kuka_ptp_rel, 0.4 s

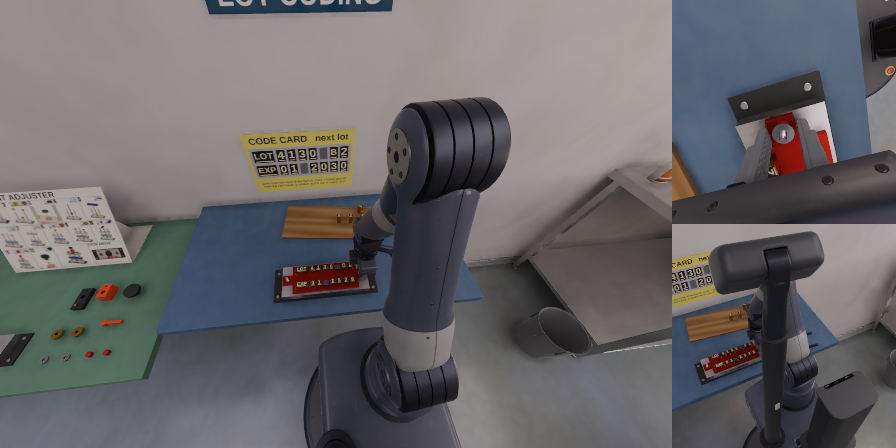R joints -5 30 121 0 30 95, 354 23 48, 0 0 -100, -100 0 0, 32. Torso joints 542. Base. Head -6 50. Camera 17 145 713, 63 -7 -77, -11 -99 0

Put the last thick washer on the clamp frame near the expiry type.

PTP_REL {A1 0.37, A2 -3.23, A3 -0.99, A4 0.05, A5 4.20, A6 -0.42}
